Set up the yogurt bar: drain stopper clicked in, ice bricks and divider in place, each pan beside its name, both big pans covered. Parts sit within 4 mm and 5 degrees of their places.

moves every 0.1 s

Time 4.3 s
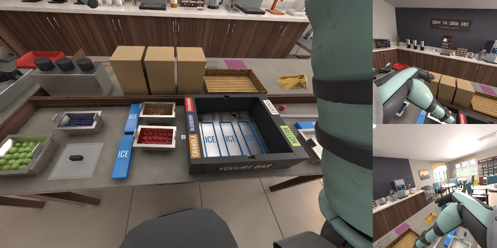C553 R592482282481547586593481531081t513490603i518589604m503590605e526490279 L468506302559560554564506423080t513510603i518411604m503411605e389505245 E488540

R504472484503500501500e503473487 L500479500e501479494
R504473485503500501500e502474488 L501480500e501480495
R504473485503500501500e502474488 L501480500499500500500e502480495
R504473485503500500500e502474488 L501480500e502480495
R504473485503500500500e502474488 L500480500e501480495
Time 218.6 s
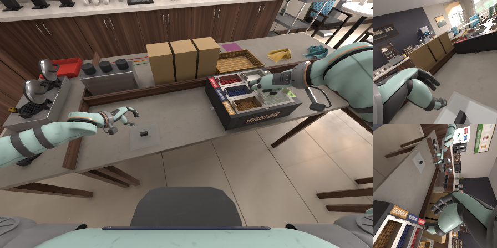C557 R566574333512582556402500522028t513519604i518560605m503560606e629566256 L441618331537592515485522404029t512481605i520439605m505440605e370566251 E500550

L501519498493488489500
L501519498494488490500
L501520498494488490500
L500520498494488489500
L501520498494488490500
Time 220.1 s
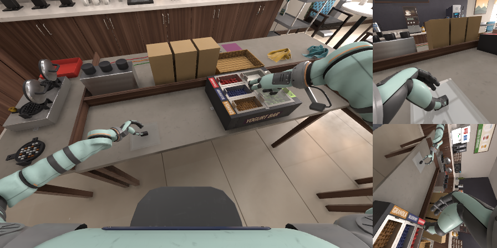C557 R566574333512582556402500522028t513519604i518560605m503560606e629566256 L442638331560579515525500403029t512481605i520439605m505440605e377588244 E500550

L501517499
L500519499500500501500
L500515499
L499508499
L500502499
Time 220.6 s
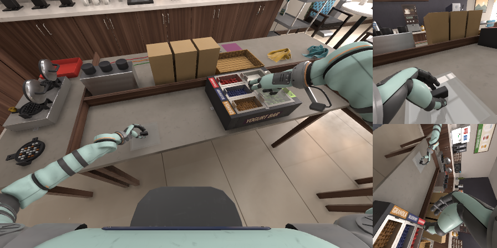C557 R566574333512582556402500522028t513519604i518560605m503560606e629566256 L442647331559579515525500403029t512481605i520439605m505440605e380593243 E500550

hold
hold
Lt500494500i500503500m500503500
Lt500492500i500506500m500505500
Lm500505500
Lt500494500i500506500m500505500
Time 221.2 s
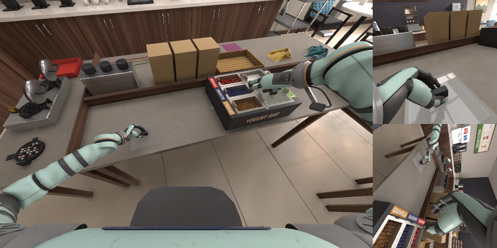C557 R566574333512582556402500522028t513519604i518560605m503560606e629566256 L443647331559579515525500403018t512475605i520444606m505444605e381593243 E500550

Li500506500m500505500
Lt500500499i500506500m500505500
Lt500497499i500502500m500501500
Lt501492498i499502499m500501499
Lt501487496i499503498m500502498
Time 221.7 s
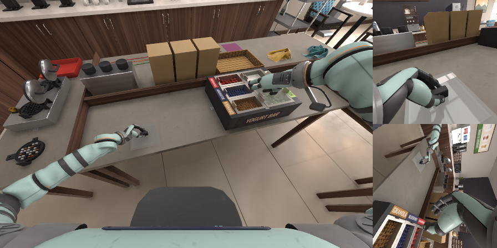C557 R566574333512582556402500522028t513519604i518560605m503560606e629566256 L442647331559579515525500403013t512474605i520448606m505447606e381593243 E500550

Lt501489497
L500498499i499505498m500504498
L500494499
L500488499
L500477499
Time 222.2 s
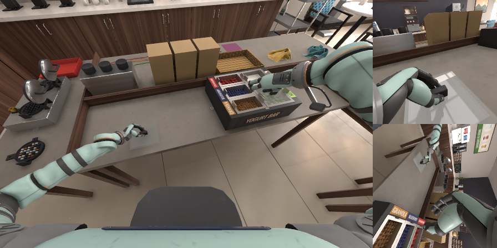C557 R566574333512582556402500522028t513519604i518560605m503560606e629566256 L442645331559579515525500403012t512472604i520448605m505447605e380592243 E500550

L500466499
L500458499
L500454499e486471508
L500453499
L500454499
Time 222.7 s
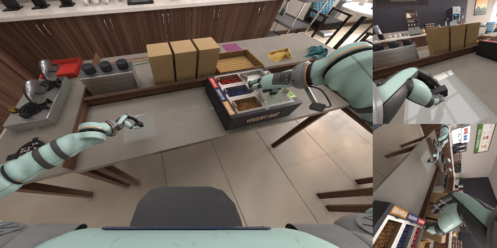C557 R566574333512582556402500522028t513519604i518560605m503560606e629566256 L442626331559579516525500403012t512472604i520448605m505447605e373579246 E500550

L500456499
L500460499
L501471499
L501481499
L500490499
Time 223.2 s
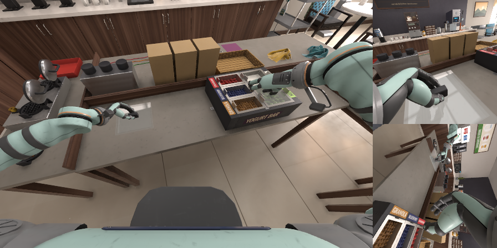C557 R566574333512582556402500522028t513519604i518560605m503560606e629566256 L443606331559579515525500403012t512472604i520448605m505447605e370567248 E500550

hold
hold
hold
B501499500
B504494498
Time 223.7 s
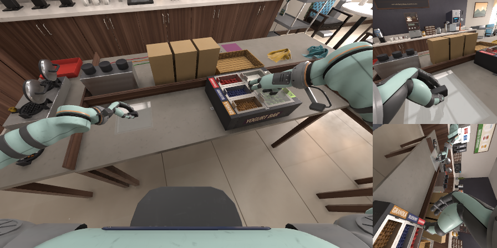C557 R566574333513582556402500522028t513519604i518560605m503560606e629566256 L443605331559579516525500403012t512472604i520448605m505447605e370567249 E500550

B507487496
B511481494
B516475492
B519469491
B522463489
